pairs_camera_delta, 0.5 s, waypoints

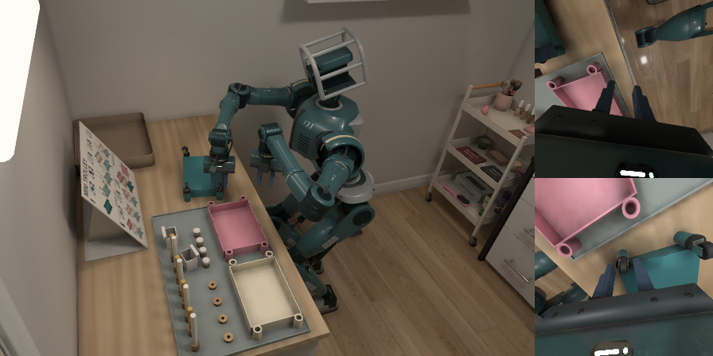R -179 27 1551, -8 79 61, -99 -1 -11, 33. L -7 15 1479, -7 78 62, 97 20 -14, 31. Base. Camera 1049, 7 -79 -61

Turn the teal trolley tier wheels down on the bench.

R: position x=-4 y=+38 z=+26 rotation rx=+0.0 ry=-3.2 rz=-2.7 | L: rotation rx=-0.1 ry=+0.0 rz=+0.0 | base forward=+0 left=+0 turn_left=+0.0
